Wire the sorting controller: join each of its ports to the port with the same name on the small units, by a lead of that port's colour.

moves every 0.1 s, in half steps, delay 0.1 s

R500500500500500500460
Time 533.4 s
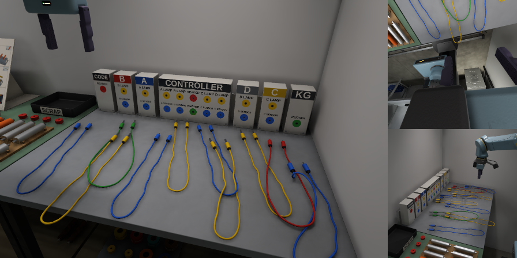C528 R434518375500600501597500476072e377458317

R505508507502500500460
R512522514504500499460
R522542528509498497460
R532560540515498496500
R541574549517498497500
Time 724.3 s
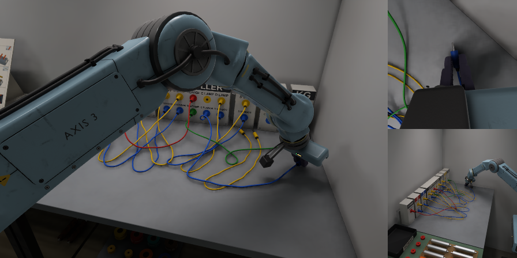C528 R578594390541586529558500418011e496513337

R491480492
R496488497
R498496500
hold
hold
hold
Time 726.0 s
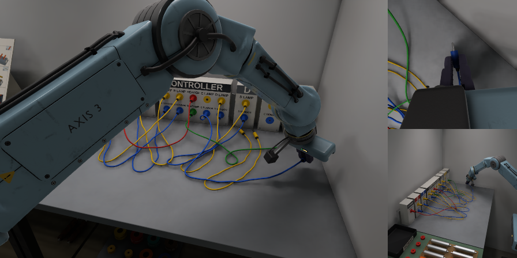C528 R580590388541587529558500418011e498508335

B500495500
B500495500
B500495500
B500496500
B500496500
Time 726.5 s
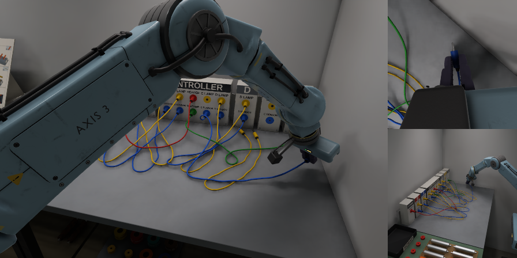C528 R582590387541587529558500418011e500508334

B500496500
B500496500
B500497500
hold
hold
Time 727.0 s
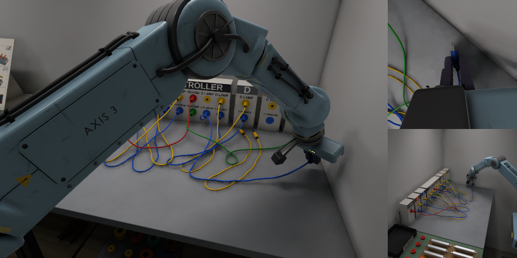C528 R584590387541587529558500418011e502508333

hold
hold
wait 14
R485492506498496498500
R470484511497490495500
R467480519497488495500
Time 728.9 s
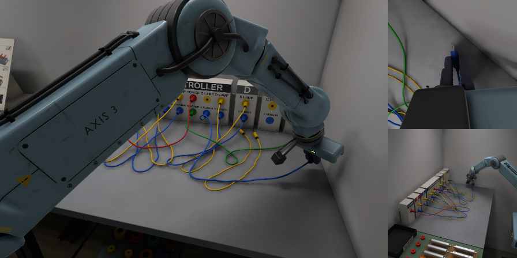C528 R583589387541586529558500419011e501507334

R474488524497488495500
R479492531495482493500
R482496536493478491500
R487498542493476491500
R486498550493476491500
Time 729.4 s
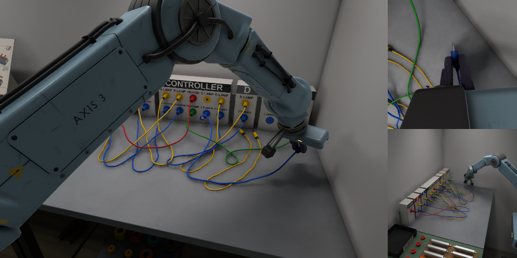C528 R576586394542585532570492429011e497504336

R483498554494474489500
R483496554494474489500
R483498554494474489500
R483498554494474489500
R483496556494474489500
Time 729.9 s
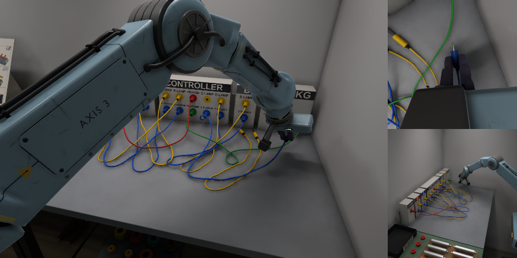C528 R572585408542583537583481448011e495508340

R483498554494474489500
R484498552494474489500
R484498550493476491500
R487498541495482493500
R492498527497488493500
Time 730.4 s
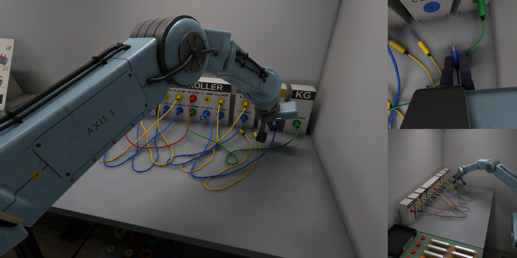C528 R567585423541581541591469471011e494515345

R496498514
R499500504500498500500
hold
hold
hold
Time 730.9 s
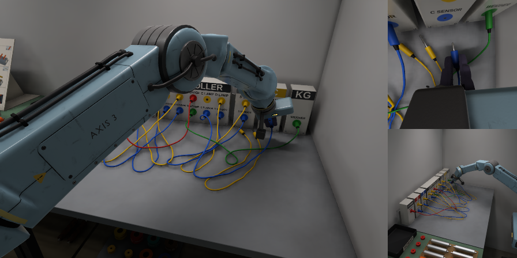C528 R566584426540581543591467477011e494517346

hold
R498500500 B500499500
R494500501 B500497500
R491500503 B500495500
R487500504 B500493500
R483500505 B500491500
